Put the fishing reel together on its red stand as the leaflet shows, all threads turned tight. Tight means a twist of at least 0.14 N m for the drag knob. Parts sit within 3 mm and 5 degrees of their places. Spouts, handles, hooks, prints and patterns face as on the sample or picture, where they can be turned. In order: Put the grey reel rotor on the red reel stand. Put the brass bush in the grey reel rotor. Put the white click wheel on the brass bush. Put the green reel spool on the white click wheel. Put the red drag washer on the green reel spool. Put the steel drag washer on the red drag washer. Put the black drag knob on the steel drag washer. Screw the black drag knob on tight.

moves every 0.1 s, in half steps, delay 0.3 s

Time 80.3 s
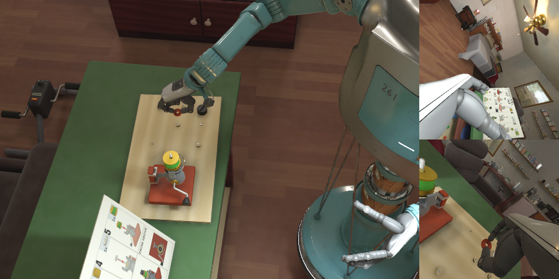C556 R457799471500600500400500505010t518529607i518562609m506545563e526750527 L562763366403483518523463590096t515512623i521394624m504394625e676770417

R498456401500488500500
R498468405500488500500
R499480417500490500500
R500492437499494502500
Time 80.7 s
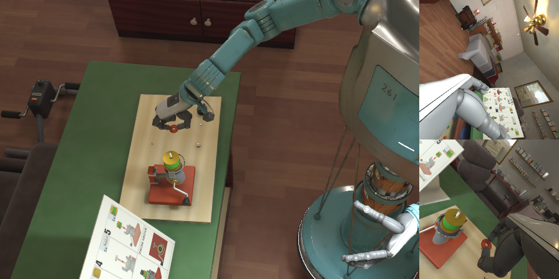C556 R456789450500600500400500496009t518529607i518562609m506545563e518753510 L562763366403483518523463590096t515512623i521394624m504394625e676770417

R500500460497496501500
R498504481
R499502493500498500500
hold
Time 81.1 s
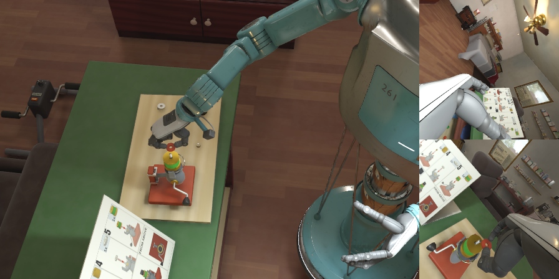C556 R456785434500600500401500490009t518529607i518562609m506545563e515754499 L562763366403483518523463590096t515512623i521394624m504394625e676770417

hold
hold
R498506504
R498512504
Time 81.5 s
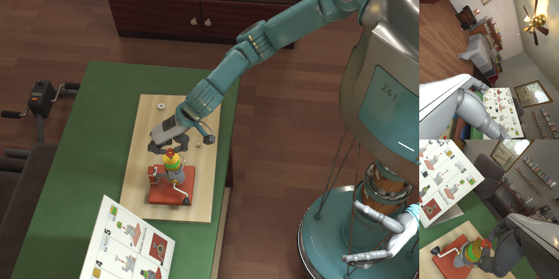C556 R456785432500600500401500489009t518529607i518562609m506545563e515754498 L562763366403483518523463590096t515512623i521394624m504394625e676770417

R498518504
R499522502
R500524500
R500522500e501502503
R500514500
